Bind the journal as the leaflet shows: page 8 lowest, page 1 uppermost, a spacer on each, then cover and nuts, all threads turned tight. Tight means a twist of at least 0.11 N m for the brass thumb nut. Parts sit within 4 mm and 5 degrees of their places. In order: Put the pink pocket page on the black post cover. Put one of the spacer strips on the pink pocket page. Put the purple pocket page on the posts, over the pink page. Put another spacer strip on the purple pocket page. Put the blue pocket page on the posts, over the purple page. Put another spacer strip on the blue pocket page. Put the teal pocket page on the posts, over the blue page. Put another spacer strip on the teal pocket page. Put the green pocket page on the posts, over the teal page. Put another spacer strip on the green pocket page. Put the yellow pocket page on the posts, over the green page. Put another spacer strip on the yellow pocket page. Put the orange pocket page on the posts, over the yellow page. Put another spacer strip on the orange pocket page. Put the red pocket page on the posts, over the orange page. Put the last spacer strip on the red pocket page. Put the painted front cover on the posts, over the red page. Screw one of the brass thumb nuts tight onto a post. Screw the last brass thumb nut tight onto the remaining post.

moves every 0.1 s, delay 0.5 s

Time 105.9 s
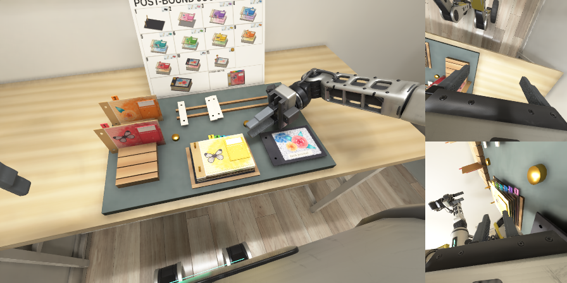C555 R523596328421538452537592511028e603549298 L418565271500600500403500474110e370525219 E485554

R469504534515506466500
R472507531515506466500
R477509528515506467500
R483513524512506472500
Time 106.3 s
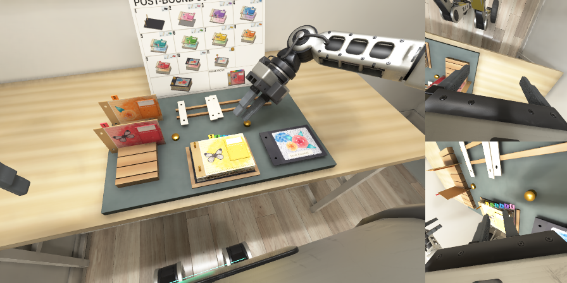C555 R514595340446578469576561522028e592538309 L418565271500600500403500474110e370524219 E485554

R489517518509504479500
R495515510505502489500
R499511504502501496500
R500506501
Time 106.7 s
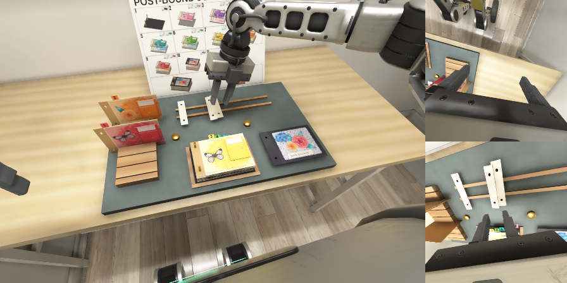C555 R502597354491599492597511523028e563530321 L418565271500600500403500474110e370524220 E485554

hold
hold
hold
R501508500
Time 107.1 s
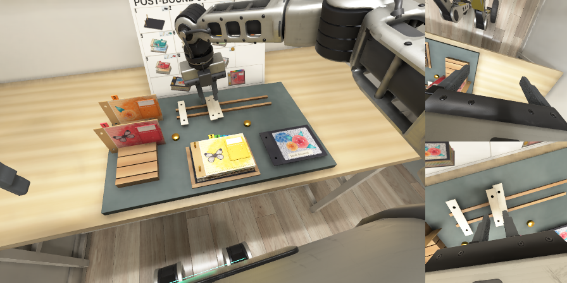C555 R498602361516599503597484518028e548531322 L418565271500600500403500474110e370524219 E485554

R502515501
R503517501
R503514500
R501509500
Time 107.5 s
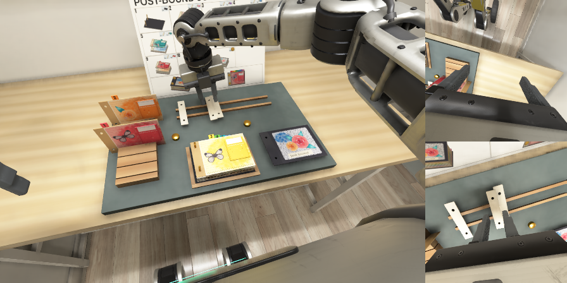C555 R498603361517599503597483518028e548532322 L418565271500600500403500474110e370524219 E485554

R500503500501500500472
hold
R500500500500500500500
R500501500
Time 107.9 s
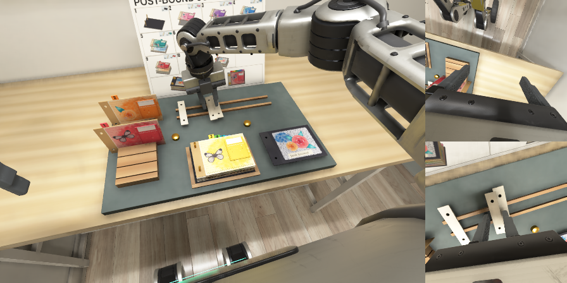C555 R499610361516599503597483518028e547535321 L418565271500600500403500474110e370524219 E485554

R500499499
R500492496
R499483491499500502500
R496474477499499504500
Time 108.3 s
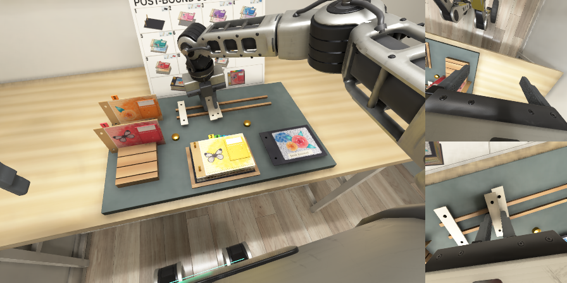C555 R499610361517599504597483518021e547535322 L418565271500600500403500474110e370524219 E485554

R493470461499499505500
R492473449499499505500e522481500 Le500500500
R491481443498500504500
R491490439498500504500
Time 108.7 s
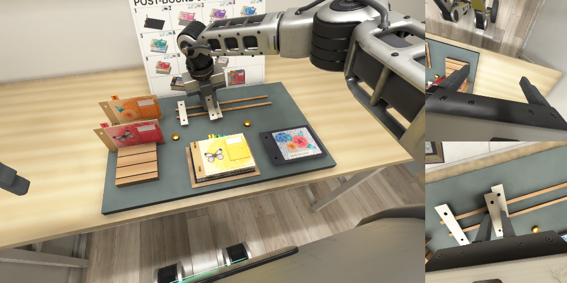C555 R499607359516599503597484518021e550533322 L418565271500600500403500474110e370524219 E485554

R490495438498499504500
R490501442498499505500
R490507450498500505500
R494509467
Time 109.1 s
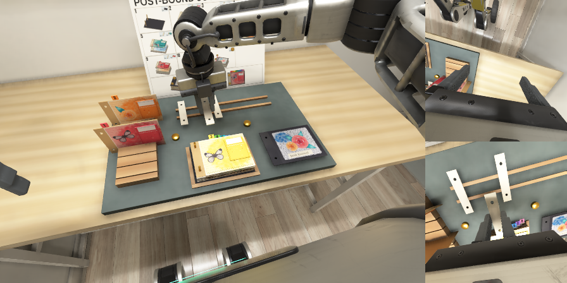C555 R495596339508600503598491519021e559526322 L418565271500600500403500474110e370524220 E485554

R497508484499500502500
R498505495
hold
hold
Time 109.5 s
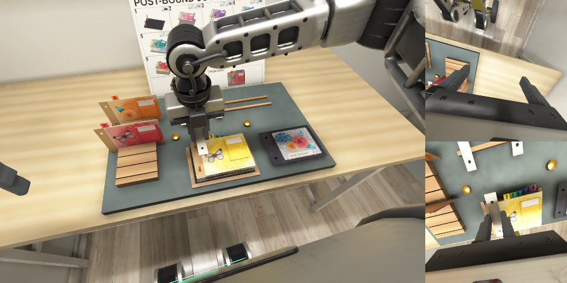C555 R491596315501600501598498520021e560527322 L418565271500600500403500474110e370524220 E485554

hold
hold
R501505501500499500500
R501509501
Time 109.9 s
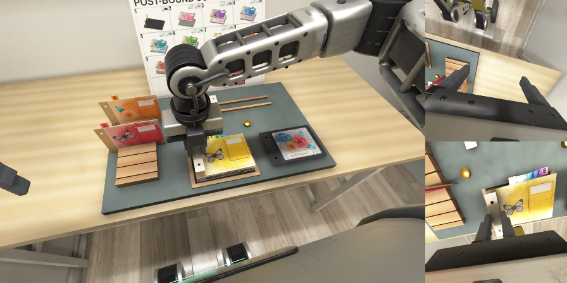C555 R490598311500600500598500520021e560528322 L418565271500600500403500474110e370524219 E485554

R500510501
R499509501501500500500
R501506500
R503503498
R502503499
R500503500
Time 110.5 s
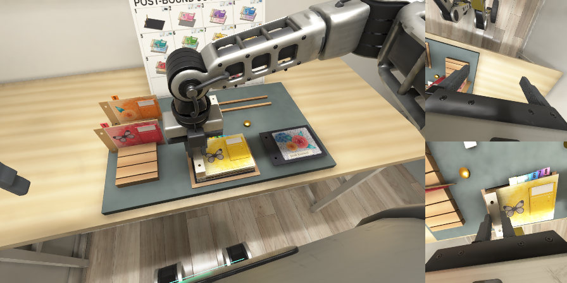C555 R490601311500600500598500521021e560530322 L418565271500600500403500474110e370524219 E485554

hold
hold
R500500501
hold
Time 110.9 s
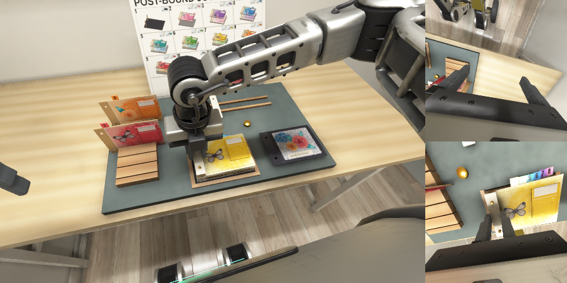C555 R490603311499600501598501521021e560531322 L418565271500600500403500474110e370524219 E485554

R500501500
R501504499
R502506499
R502504499
R502502499500500499510
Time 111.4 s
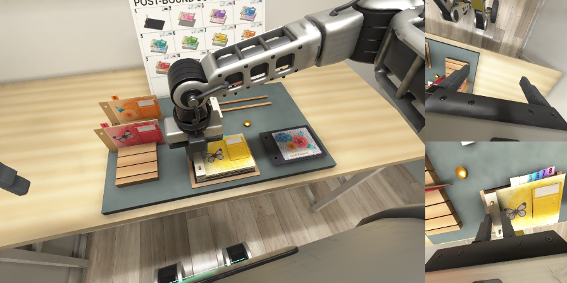C555 R490603311500600501598500521021e560531322 L418565271500600500403500474110e370524219 E485554

R501501499500500499509
hold
hold
R500499501500499500500
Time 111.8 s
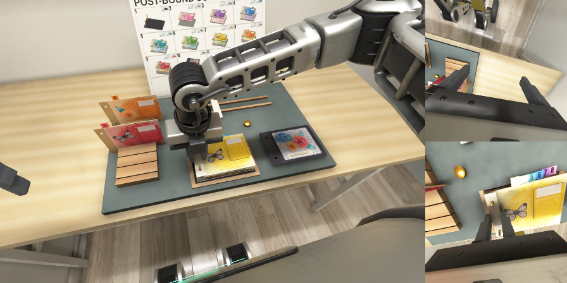C555 R490605311499600501598501520021e560532321 L418565271500600500403500474110e370524219 E485554

R500492501499497502500e505492500
R499485502499494504490
R496482506499486511500
R493482511498477517500
R492485517499472522500
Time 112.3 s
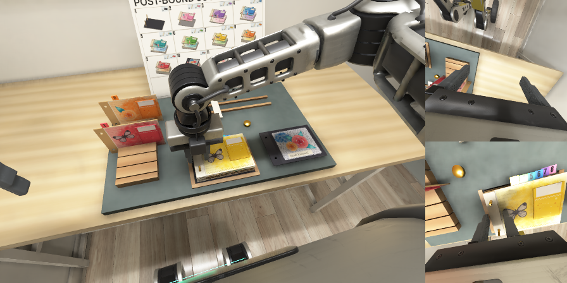C555 R491605311500600501598500521030e559532322 L418565271500600500403500474110e370524219 E485554

R489488523500470525500
R487490528503470526500
R486491531507471527500
R485492532510473528500
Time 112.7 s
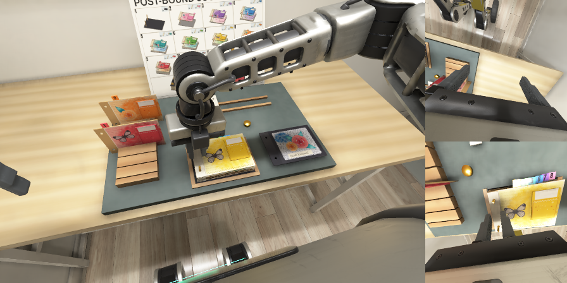C555 R489599313489599498593511535020e568530320 L418565271500600500403500474110e370524219 E485554

R484493533512475528500
R483494534515477529500
R482494534518479530500
R482495532521482530500
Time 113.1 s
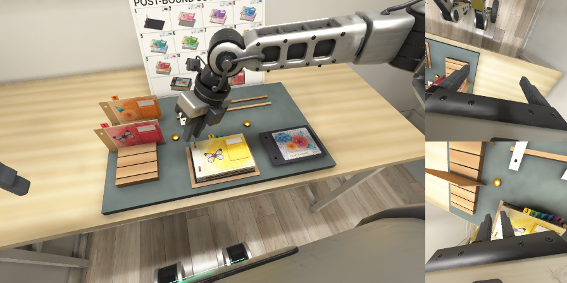C555 R484594323456589488560538570020e580536316 L418565271500600500403500474110e370524219 E485554

R482496529522484529500
R480499522521488525500
R479502516518491521500
R483503508511495513500
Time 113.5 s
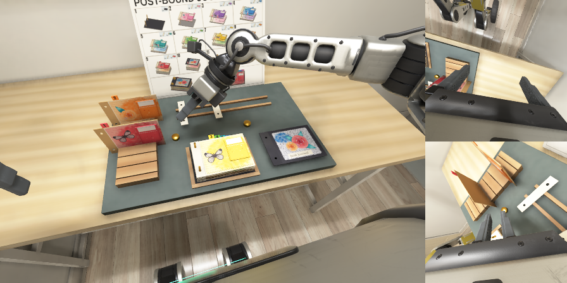C555 R478591338428567482513538591020e580549313 L418565271500600500403500474110e370524219 E485554

R489503503505498505500
R495501500
hold
R500500500
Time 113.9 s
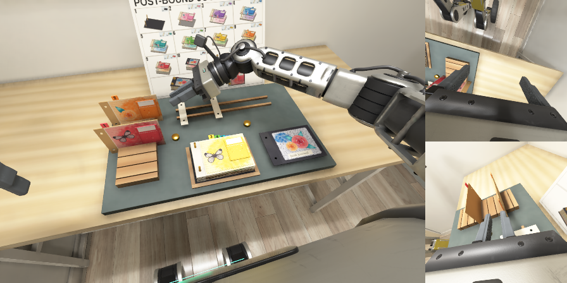C555 R469590349410540482483508598020e571563311 L418565271500600500403500474110e370524219 E485554

hold
R499501500
R494502499
R488505497
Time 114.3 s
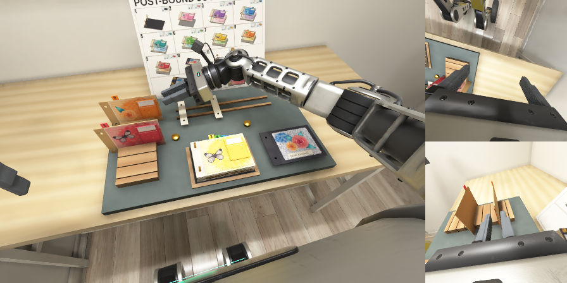C555 R465590350408534481480500598020e567565311 L418565271500600500403500474110e370524219 E485554

R482507496
R479507496
R481506496
R485505497
R492504498
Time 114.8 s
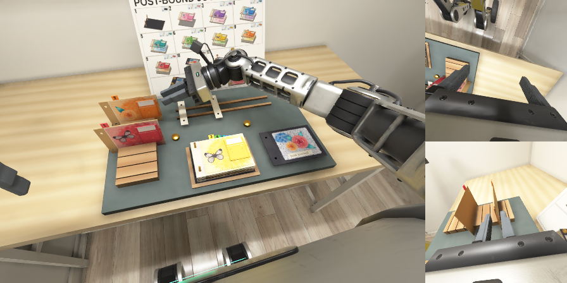C555 R464591350408534481480500598020e565565311 L418565271500600500403500474110e370524219 E485554

R497501499500500500480
R500500500
hold
hold
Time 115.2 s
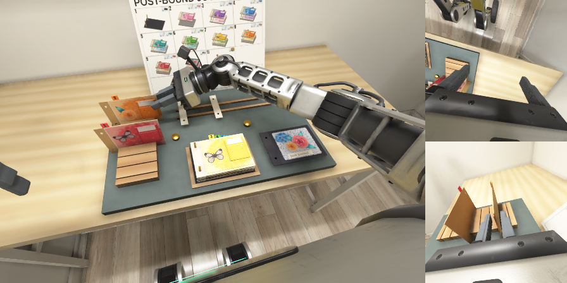C555 R456594348408534481480500598020e559566311 L418565271500600500403500474110e370524219 E485554

R501498501
R508490502
R517481504
R530473507
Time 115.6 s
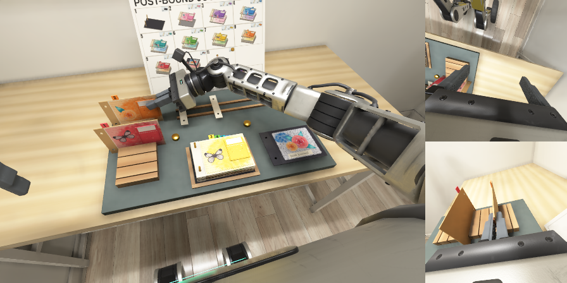C555 R454595348408534481480500598004e558567311 L418565271500600500403500474110e370524219 E485554

R542470509
R551475511
R554483511
R554490511497499499500
R550494508493500498500
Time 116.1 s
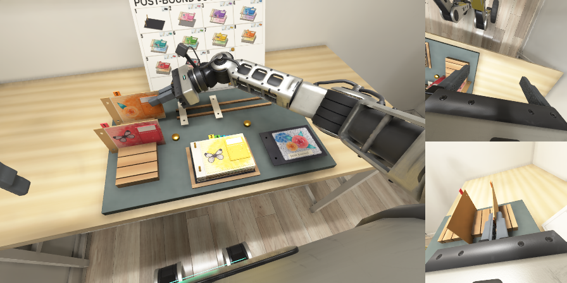C555 R459589349408534481480500598004e565563312 L418565271500600500403500474110e370524219 E485554

R540497501484502495500
R530500493474503491500e515487498
R524501483468503489500
R522502474465504488500
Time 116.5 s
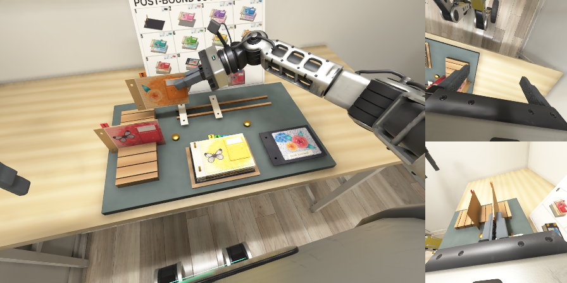C555 R481580354408534481480500598004e580559309 L418565271500600500403500474110e370524219 E485554

R522503466464504488500
R522505462464504488500
R520507462464504488500
R518509462463504488500
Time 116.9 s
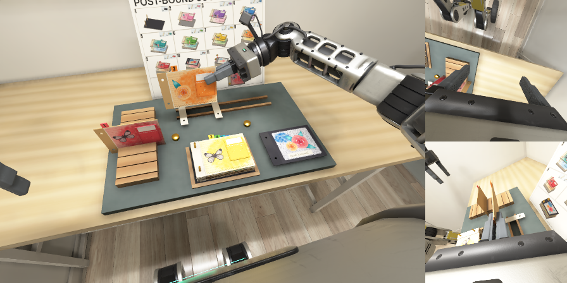C555 R498579353411536474484530594004e588554307 L418565271500600500403500474110e370524219 E485554

R516512465463504488500
R513514470465504488500
R509517477472503491500
R506519485480502493500
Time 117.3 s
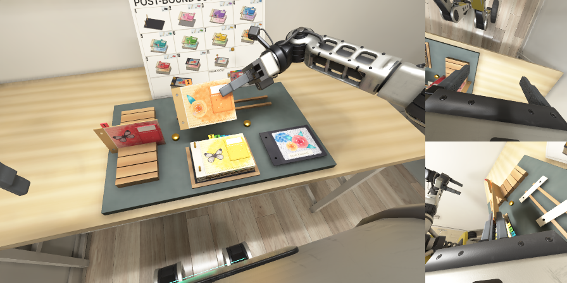C555 R507580338415534460499575566004e597552302 L418565271500600500403500474110e370524219 E485554

R503516493489501496500
R501510497
R500505499
hold
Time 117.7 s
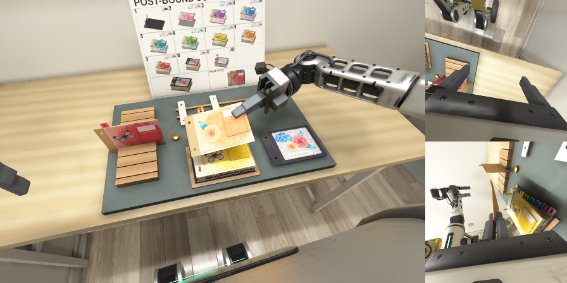C555 R513585324417524450517597518004e602553297 L418565271500600500403500474110e370524219 E485554

hold
hold
hold
R501504500e500498501
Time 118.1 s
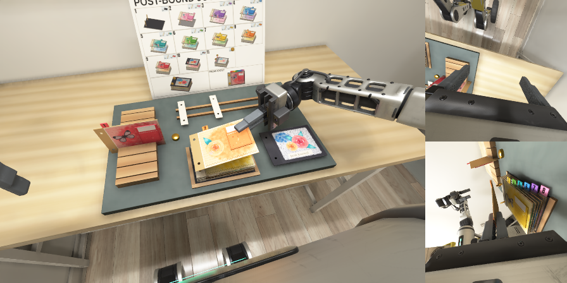C555 R514591321417521448522597504004e602555296 L418565271500600500403500474110e370524219 E485554

R501508499
R500509500
R499508501501500500500
R500506500
R502504498
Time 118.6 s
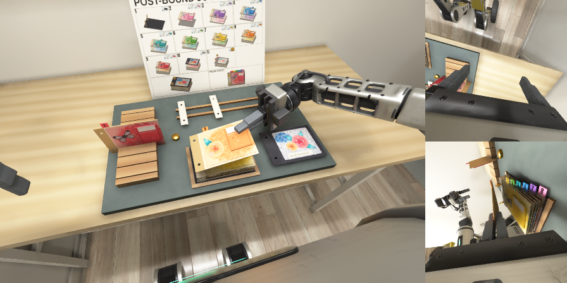C555 R514592321417521448522597505004e601555297 L418565271500600500403500474110e370524219 E485554

R502503499500501500500
R500503500
hold
R500501501
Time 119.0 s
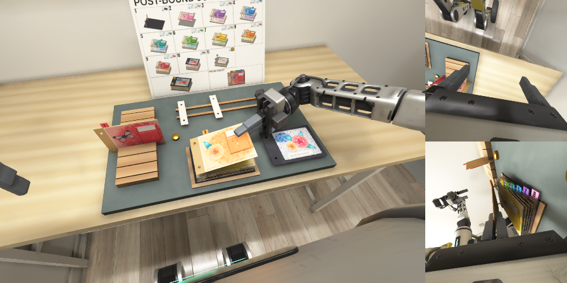C555 R514595321417521448522597506004e600556297 L418565271500600500403500474110e370524219 E485554

hold
hold
R501500499
R502500498
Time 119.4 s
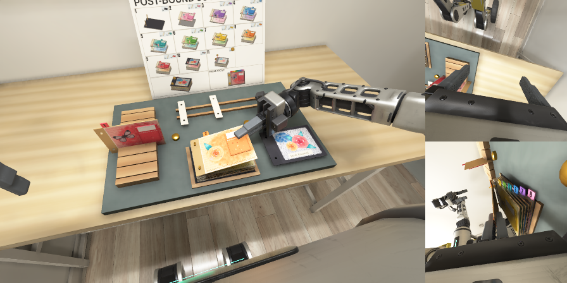C555 R514597321417521448522597505004e601556297 L418565271500600500403500474110e370524219 E485554

hold
R502501499500499500530
hold
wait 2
R501499501
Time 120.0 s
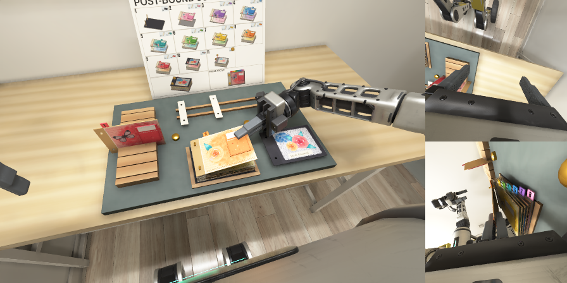C555 R515597320417521449521598505004e601556296 L418565271500600500403500474110e370524219 E485554

R506498504
R513497508
R520496512501501497500
R521495517503502492494
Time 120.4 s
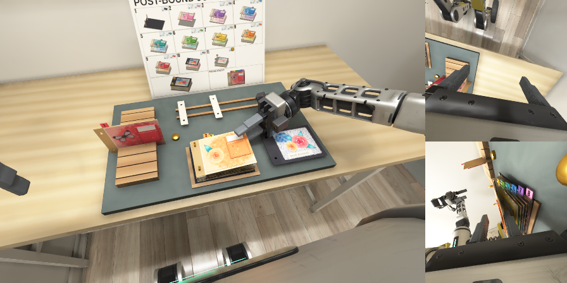C555 R515597320417521448521598506034e601556296 L418565271500600500403500474110e370524219 E485554

R512494522508503482500
R499494526512504473500
R486496532515506468500
R478499537516507466500
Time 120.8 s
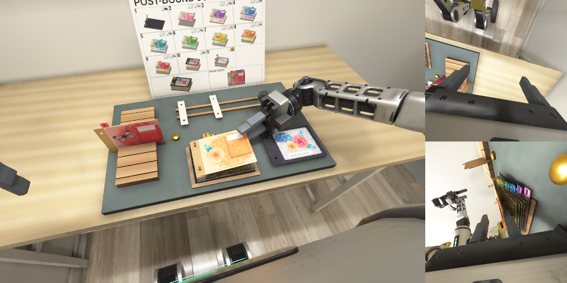C555 R519596322417522448522597506034e602555296 L418565271500600500403500474110e370524219 E485554

R473502540516507466500
R471505541516507465500
R473509540516507465500e443477535
R476512537515507466500e436478530
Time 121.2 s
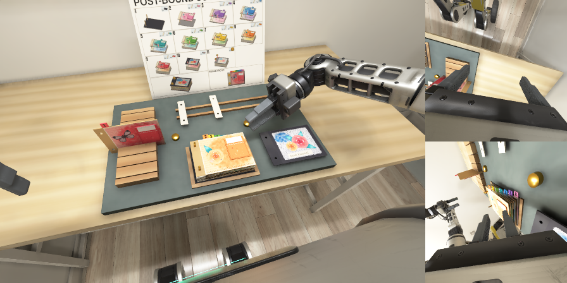C555 R522594333426552457551585516028e602546300 L418565271500600500403500474110e370524220 E485554

R482517531513506470500
R488520523511505477500
R494518513507503487500
R498512505503501495500
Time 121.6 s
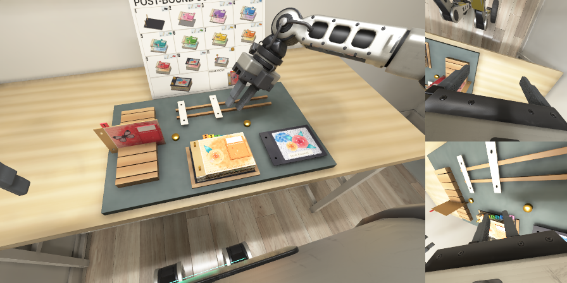C555 R510595350460590480587544525028e583537315 L418565271500600500403500474110e370524220 E485554

R500507501
hold
hold
hold
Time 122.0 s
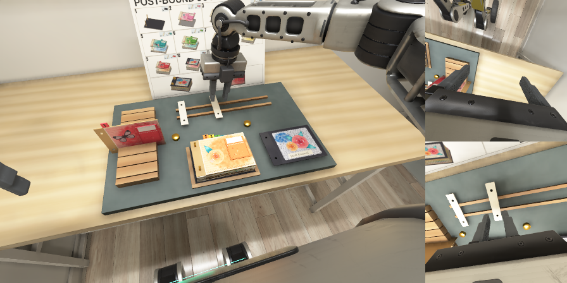C555 R504602362497600499598503521028e562534321 L419565271500600500403500474110e370524219 E485554

hold
R499507500499500499500
R498514499
R498517499
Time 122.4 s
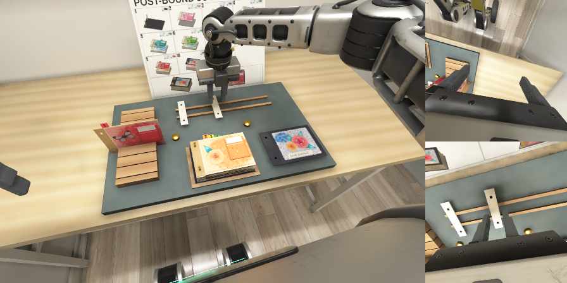C555 R503604363499600500598500521028e561534321 L418565271500600500403500474110e370524219 E485554

R500515500
R500509500
hold
hold
R500500500500500500472
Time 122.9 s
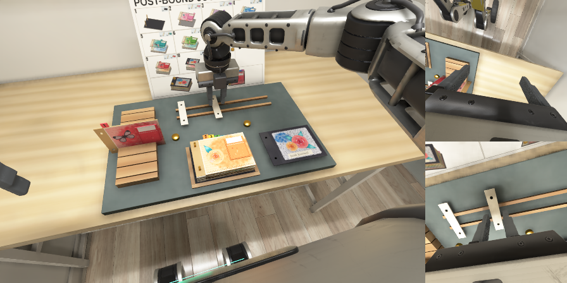C555 R503608362500600499598500521028e559537321 L418565271500600500403500474110e370524219 E485554

hold
hold
hold
R500498500
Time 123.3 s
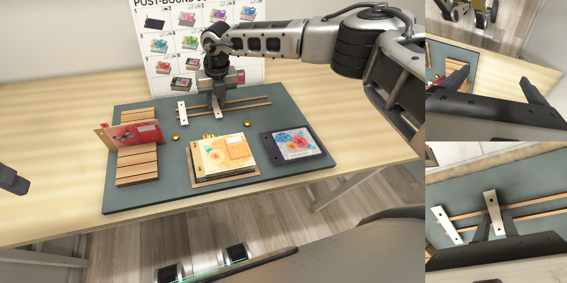C555 R503611362500600500598500521028e559538321 L418565271500600500403500474110e370524219 E485554

R499493498
R498485493
R496477482
R494472470
R491474458
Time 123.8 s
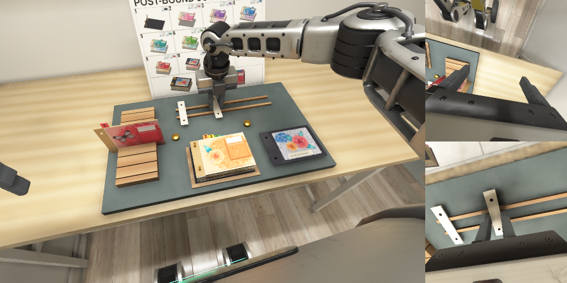C555 R503611362500600499598500521021e559538321 L418565271500600500403500474110e370524219 E485554

R490480451
R489487448
R488491447
R487495446
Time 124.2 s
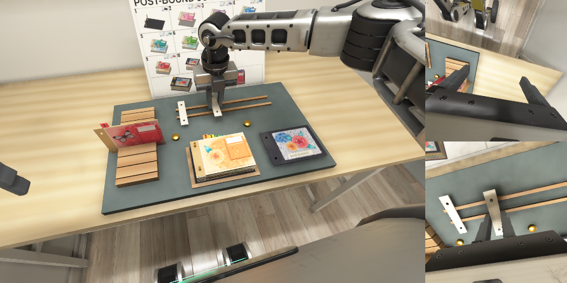C555 R501602355500600500598500521021e563533321 L418565271500600500403500474110e370524219 E485554

R487499447e491495502
R488505452e488498502
R490508461e487503502
R493508476e490507501
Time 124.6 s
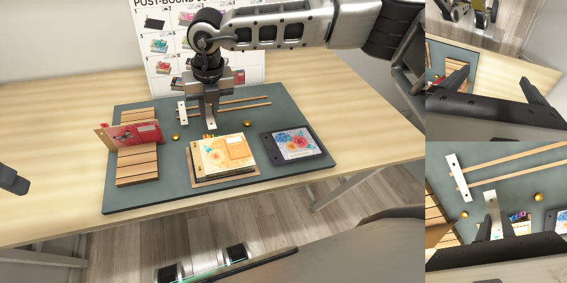C555 R496595333500600500598500521021e566529321 L418565271500600500403500474110e370524219 E485554

R497506489
R499504497
hold
hold
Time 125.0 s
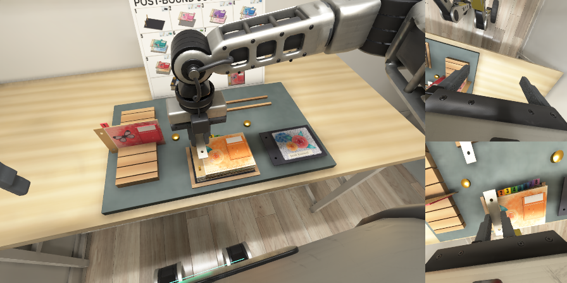C555 R491596313500600500598500521021e561529321 L418565271500600500403500474110e370524220 E485554

hold
R500500500
hold
hold
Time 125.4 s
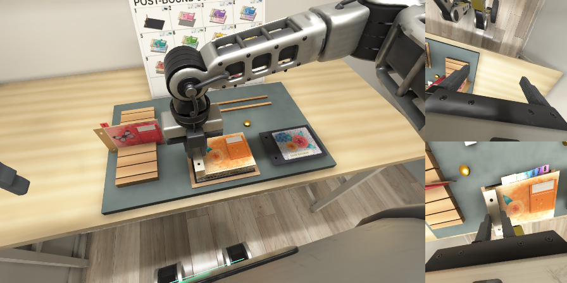C555 R490598310500600500598500521021e560530322 L418565271500600500403500474110e370524220 E485554

R500505500
R500510500501500500500
R500511500
R499508500
R501505500
R502503499
R502503499
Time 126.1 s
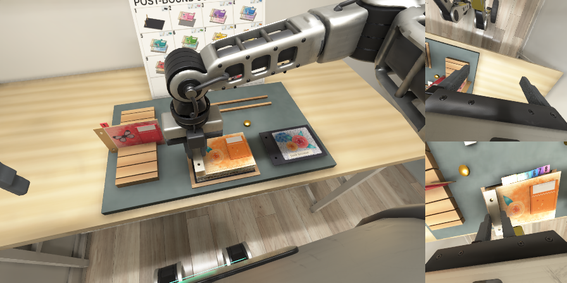C555 R490600310500600500598500521021e560531322 L418565271500600500403500474110e370524219 E485554

R500503500
R499502501
hold
R500500500
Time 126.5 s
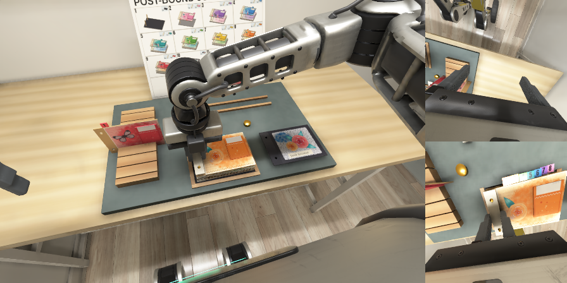C555 R490603310500600500598500521021e560533321 L418565271500600500403500474110e370524220 E485554

hold
R500500500500500500510
R500500500500500500509
hold
